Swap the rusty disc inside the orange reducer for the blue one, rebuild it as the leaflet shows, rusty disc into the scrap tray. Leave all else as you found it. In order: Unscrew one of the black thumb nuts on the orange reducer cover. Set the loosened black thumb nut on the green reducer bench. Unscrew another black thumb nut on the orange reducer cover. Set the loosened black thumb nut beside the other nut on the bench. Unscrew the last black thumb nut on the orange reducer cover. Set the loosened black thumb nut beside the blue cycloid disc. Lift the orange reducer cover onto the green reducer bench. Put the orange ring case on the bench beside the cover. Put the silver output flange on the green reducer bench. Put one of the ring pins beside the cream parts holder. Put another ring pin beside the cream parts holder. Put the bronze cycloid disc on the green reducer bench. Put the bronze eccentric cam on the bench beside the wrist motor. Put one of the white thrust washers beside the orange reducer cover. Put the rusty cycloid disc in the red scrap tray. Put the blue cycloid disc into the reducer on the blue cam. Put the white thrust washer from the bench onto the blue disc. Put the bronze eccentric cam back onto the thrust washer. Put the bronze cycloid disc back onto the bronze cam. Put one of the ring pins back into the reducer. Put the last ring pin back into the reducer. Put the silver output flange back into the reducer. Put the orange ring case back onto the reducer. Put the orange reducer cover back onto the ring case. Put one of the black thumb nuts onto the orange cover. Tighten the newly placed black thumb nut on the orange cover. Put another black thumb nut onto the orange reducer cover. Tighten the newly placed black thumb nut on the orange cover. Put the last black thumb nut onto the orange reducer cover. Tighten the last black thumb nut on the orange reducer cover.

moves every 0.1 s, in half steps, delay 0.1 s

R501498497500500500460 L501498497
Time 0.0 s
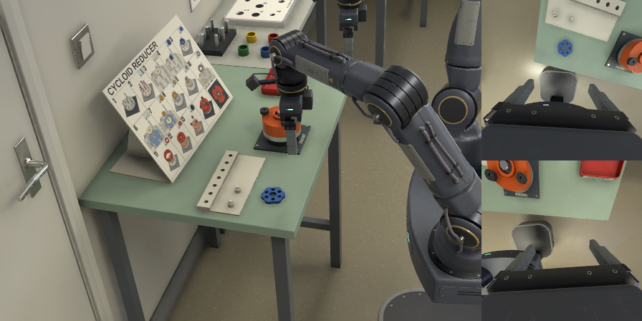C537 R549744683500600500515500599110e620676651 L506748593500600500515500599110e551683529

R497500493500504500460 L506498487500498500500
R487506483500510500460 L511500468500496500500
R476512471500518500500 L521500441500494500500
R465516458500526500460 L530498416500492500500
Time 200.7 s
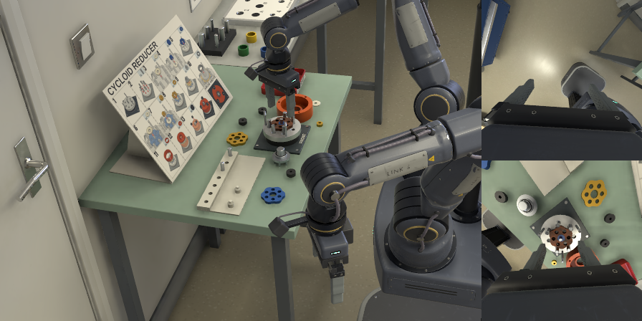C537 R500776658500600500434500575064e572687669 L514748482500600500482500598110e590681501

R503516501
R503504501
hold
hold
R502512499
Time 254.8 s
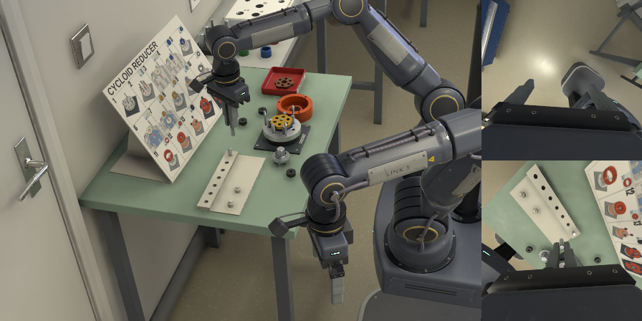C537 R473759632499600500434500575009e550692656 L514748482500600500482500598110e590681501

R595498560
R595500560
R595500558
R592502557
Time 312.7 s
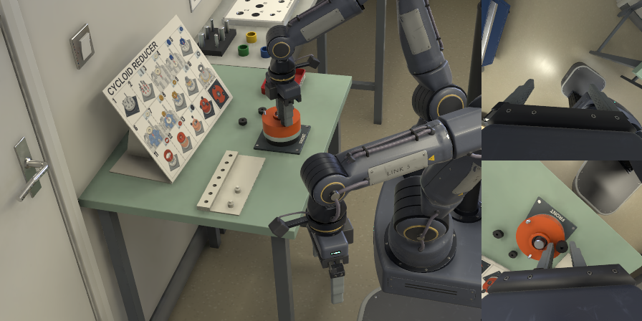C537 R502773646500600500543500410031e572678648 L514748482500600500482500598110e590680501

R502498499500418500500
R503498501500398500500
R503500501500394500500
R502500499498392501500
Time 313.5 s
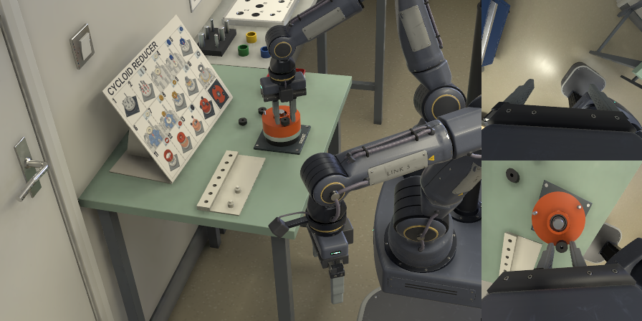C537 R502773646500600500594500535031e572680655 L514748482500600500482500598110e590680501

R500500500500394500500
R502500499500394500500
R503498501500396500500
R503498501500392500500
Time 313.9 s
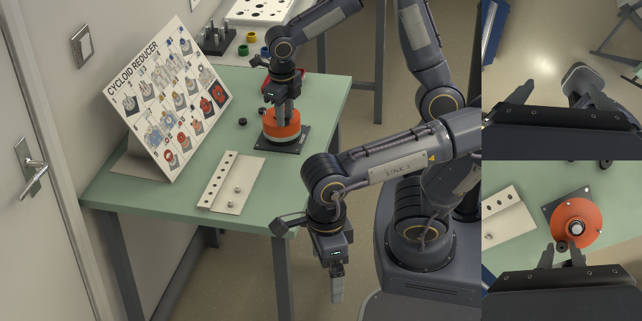C537 R502773646500600500540500591031e572681659 L514748482500600500482500598110e590680501

R501500502500394500500
R502500499500394500500e500512522
R502500499500392500500
R503498501500396500500
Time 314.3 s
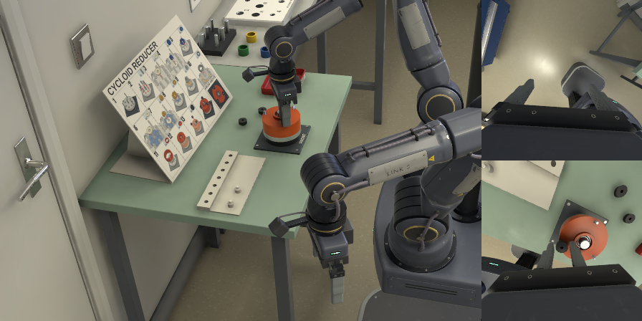C537 R502773646500600500463500593031e572683663 L514748482500600500482500598110e590681501

R503498501501392502500
R502498499501394502500
R500500500500392500500
R500500500500396500500
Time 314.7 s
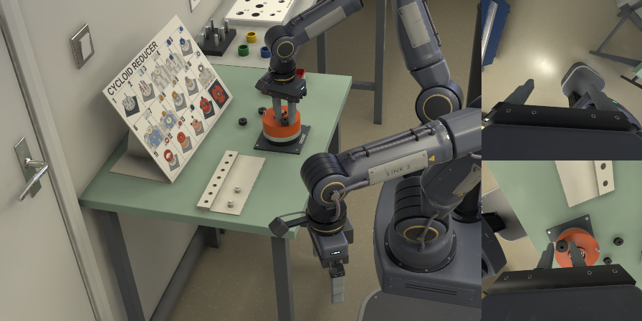C537 R502773646500600500408500538031e572685666 L514748482500600500482500598110e590681501

R503498501500394500500
R504498500500392500500
R502500499500394500500
R500500500501394502500
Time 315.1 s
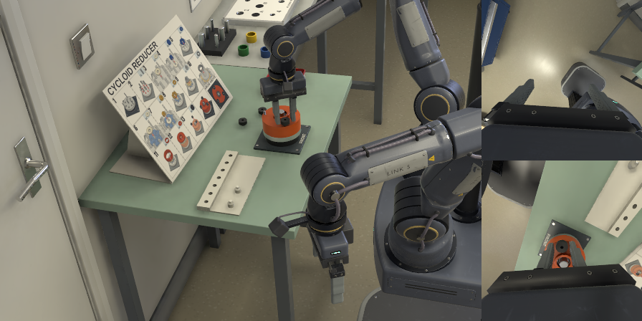C537 R502773646500600500412500452031e572687670 L514748482500600500482500598110e590681501

R501498502501396502500
R503498501500396500500e497516525
R502500499500402500500
R502500499500438500500
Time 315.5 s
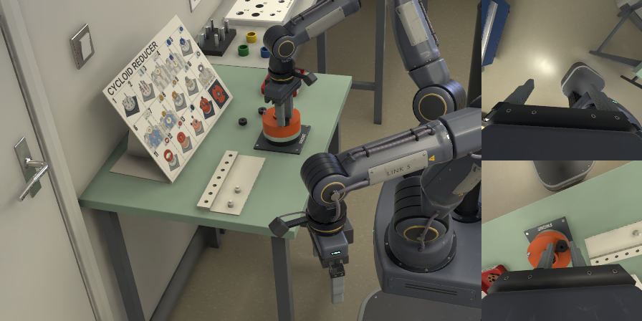C537 R502773647500600500467500406031e571690675 L514748482500600500482500598110e590681501

hold
hold
R503498501500500500481
hold
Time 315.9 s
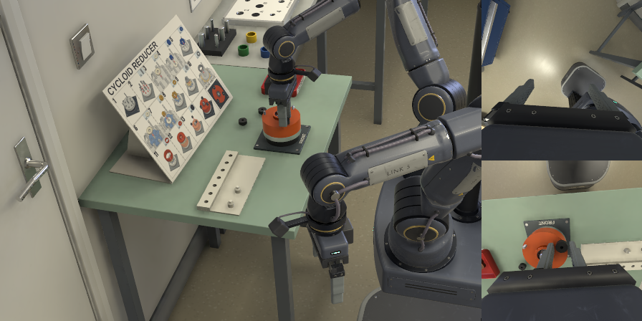C537 R502773647500600500471500404030e571691675 L514748482500600500482500598110e590681501

hold
hold
hold
hold
R502500499500546500500
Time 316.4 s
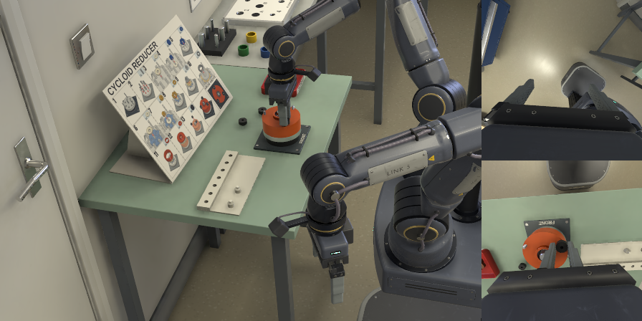C537 R502773646500600500467500405023e571691675 L514748482500600500482500598110e590681501

R502500499500590500500
R502500499500606500500
R503500501500606500500
R503500501500604500500
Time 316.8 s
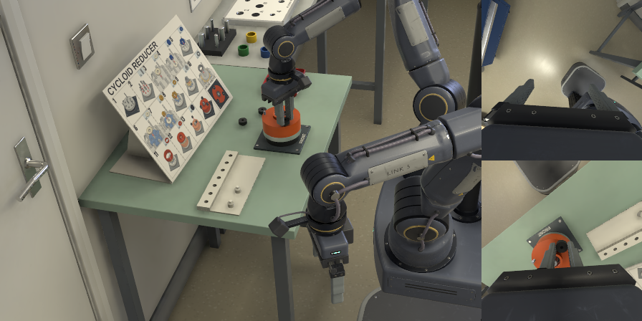C537 R502773646500600500410500457023e572688671 L514748482500600500482500598110e590681501

R503500501500604500500
R503500501500606500500
R503500501500606500500
R503500501500604500500
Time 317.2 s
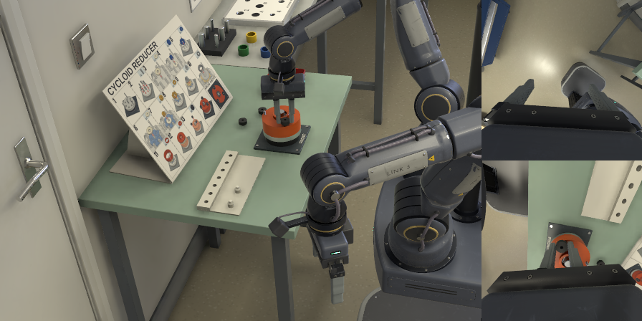C537 R502773646500600500403500524023e572685667 L514748482500600500482500598110e590681501

R503500501500606500500
R503500501500606500500
R503500501500606500500
R503500501500608500500
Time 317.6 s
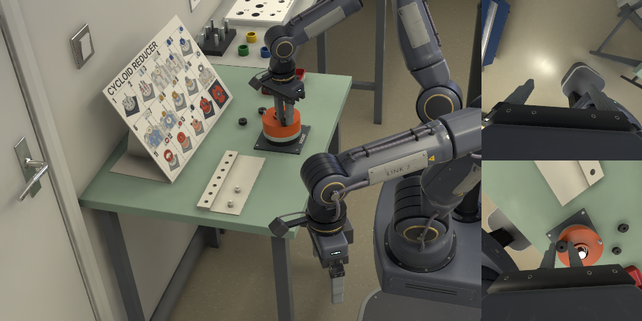C537 R502773646500600500457500591023e572683663 L514748482500600500482500598110e590681501

R503500501500606500500
R503500501500606500500
R503500501500606500500e498496490
R503500501500608500500
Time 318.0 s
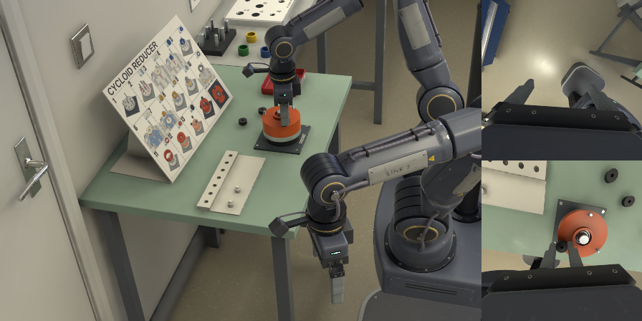C537 R502773646500600500526500597023e572682660 L514748482500600500482500598110e590681501

R503500501500604500500
R503500501500604500500
R503500501500606500500
R503500501500606500500
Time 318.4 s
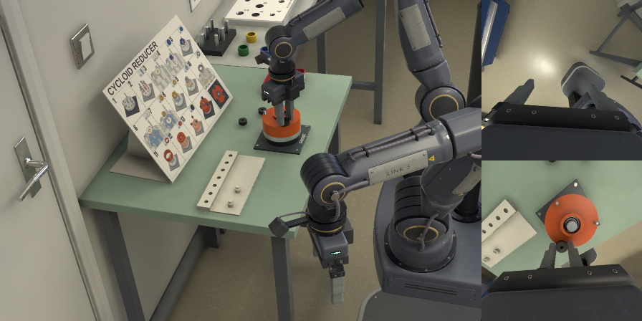C537 R502773646500600500586500551023e572680656 L514748482500600500482500598110e590680501

R503500501498608501500
R502500499498606501500
R502500499500608500500
R503500501500608500500
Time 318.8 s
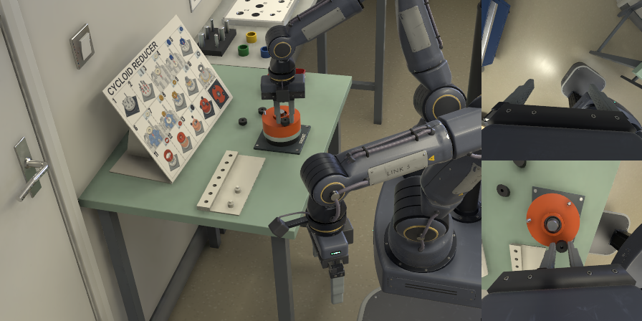C537 R502773646500600500597500474023e572679652 L514748482500600500482500598110e590680501

R503500501500608500500
R503500501500606500500
R503500501500598500500
R503500501500562500500
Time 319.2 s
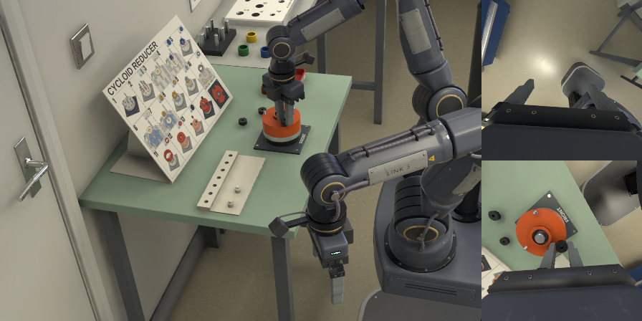C537 R502773646500600500551500414023e572678648 L514748482500600500482500598110e590680501

R503500501500524500500
hold
hold
R503500501500500500510
R503500501500500500508
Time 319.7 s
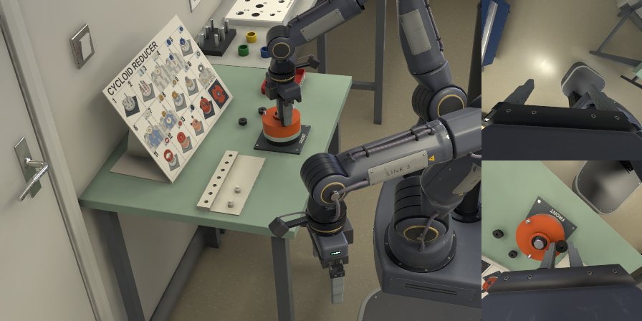C537 R502773646500600500541500409023e572678647 L514748482500600500482500598110e590680501

hold
hold
R500500500500492500500
R500500500500456500500
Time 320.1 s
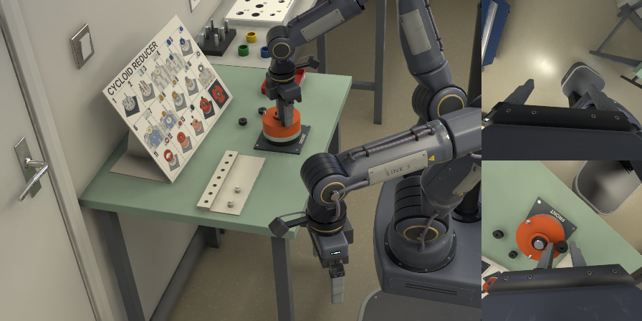C537 R502773646500600500546500411031e572678647 L514748482500600500482500598110e590681501

R500498500500416500500
R503498501500396500500
R503498501500394500500
R503498501500394500500
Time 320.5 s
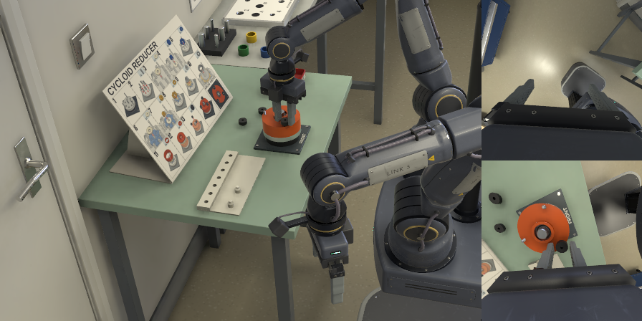C537 R502773647500600500594500467031e572679651 L514748482500600500482500598110e590680501

R502498499498394501500
R502500499498392501500e503508525
R502500499500392500500
R503498501501394502500
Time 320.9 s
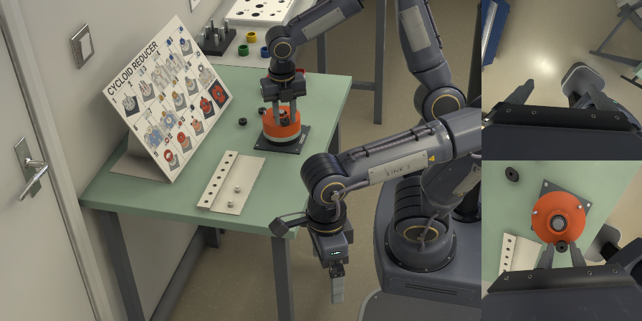C537 R502773646500600500593500536031e572680656 L514748482500600500482500598110e590681501

R501498502501396502500
R503500501500394500500
R502500499500396500500
R502498499500396500500
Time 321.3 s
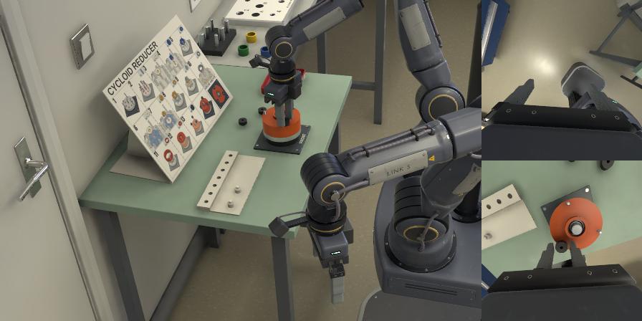C537 R502773646499600500541501591031e573681659 L514748482500600500482500598110e590681501

R502498499502392499500
R500498500500394500500
R501500502500396500500
R503500501501392502500
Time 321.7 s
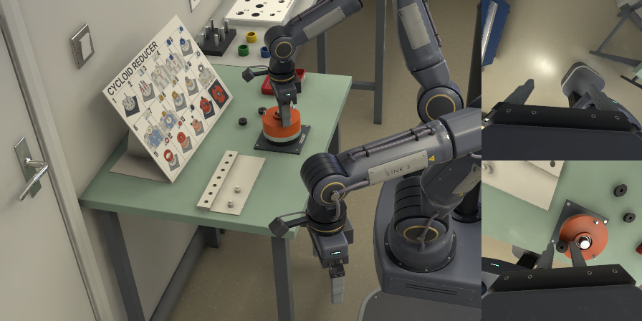C537 R502773647500600500463500593031e572683662 L514748482500600500482500598110e590681501

R504498499501394502500
R503498501500394500500
R503498501500394500500e496512523
R500498500500394500500
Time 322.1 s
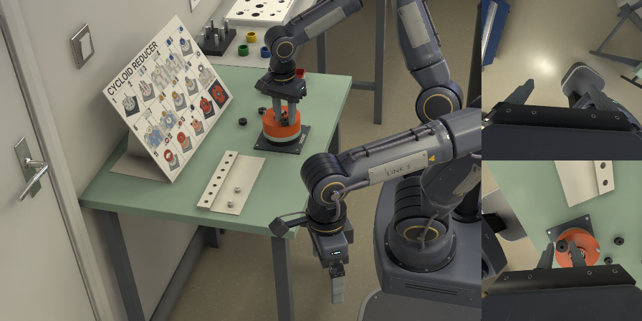C537 R502773647500600500407500538031e572685667 L514748482500600500482500598110e590681501

R502500499500396500500
R502500499501394502500
R503498501501392502500
R503498501500392500500
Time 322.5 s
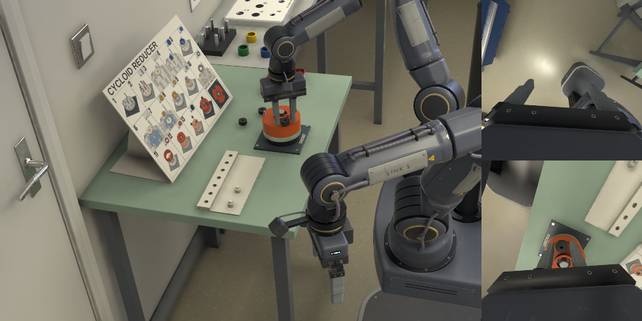C537 R502773646500600500408500461031e572687670 L514748482500600500482500598110e590680501

R500498500500394500500
R502500499500394500500
R502500499501402502500
R502498499500440500500
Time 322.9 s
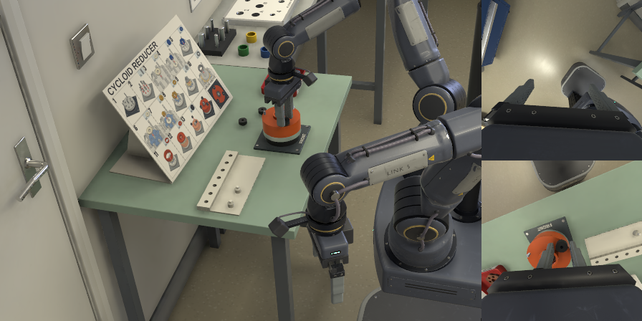C537 R502773646500600500462500408031e571690674 L514748482500600500482500598110e590680501

R503498501500478500500
hold
R503500501500500500481
R502498499500502500500
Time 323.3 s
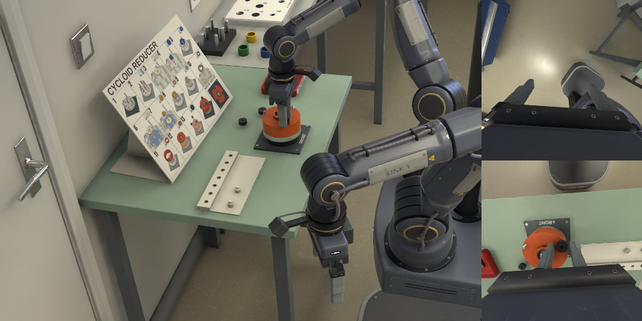C537 R502773647500600500471500404031e571690675 L514748482500600500482500598110e590680501

hold
hold
hold
hold
R503498501500544500500
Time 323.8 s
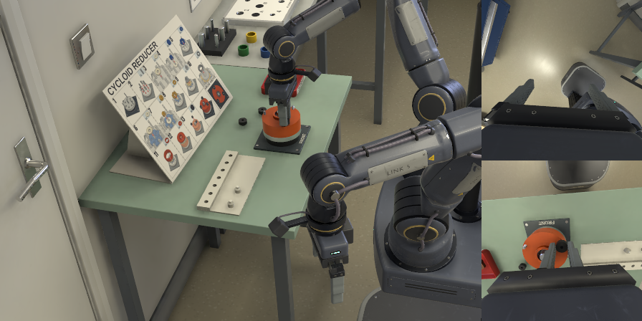C537 R502773646500600500470500404023e571690675 L514748482500600500482500598110e590680501

R503498501500588500500
R503498501500604500500
R502500499500606500500
R502500499500604500500e501492487
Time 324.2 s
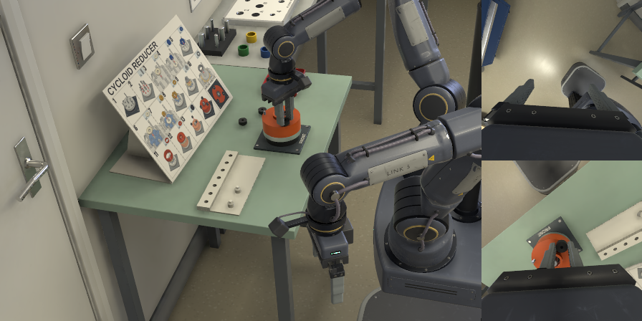C537 R502773646500600500415500448023e572687671 L514748482500600500482500598110e590680501

R502500499500604500500
R503500501500608500500
R503500501500608500500
R503500501500606500500
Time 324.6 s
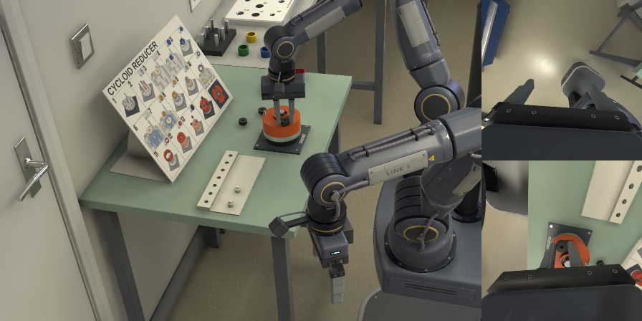C537 R502773646500600500403500524023e572685667 L514748482500600500482500598110e590681501

R503500501500606500500
R503500501500606500500
R503500501500606500500
R502500499500606500500
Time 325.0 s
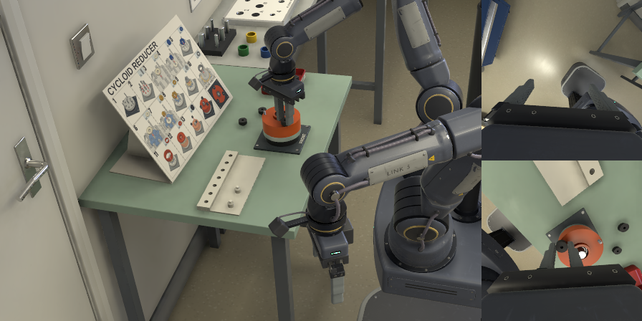C537 R502773646500600500449500586023e572683663 L514748482500600500482500598110e590681501

R502500499500606500500
R503500501500604500500
R503500501500604500500
R503500501500606500500
